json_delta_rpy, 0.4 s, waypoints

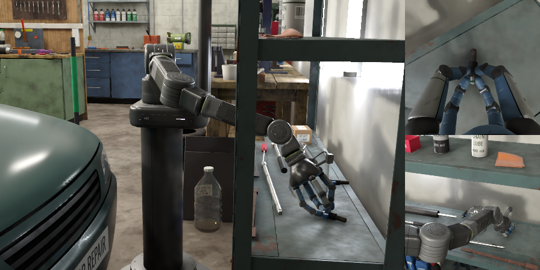R 521 572 627, 32 51 -79, 31 -85 -43, 19, tips 0 -17 147, 17 0 147, 0 18 147, -18 0 147. Camera 1774 351 1110, -97 -10 -22, -11 99 1

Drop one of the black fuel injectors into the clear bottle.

{"arm": {"position": {"x": -23.2, "y": -32.2, "z": 0.9}, "rotation": {"roll": -0.9, "pitch": 0.7, "yaw": 17.0}, "grip": 0.12, "thumb": {"thumb_x": 0.0, "thumb_y": 0.2, "thumb_z": -0.1}, "index": {"index_x": 0.1, "index_y": 0.0, "index_z": 0.2}, "middle": {"middle_x": 0.0, "middle_y": -2.0, "middle_z": -1.0}, "ring": {"ring_x": 1.0, "ring_y": 1.0, "ring_z": 0.0}}}
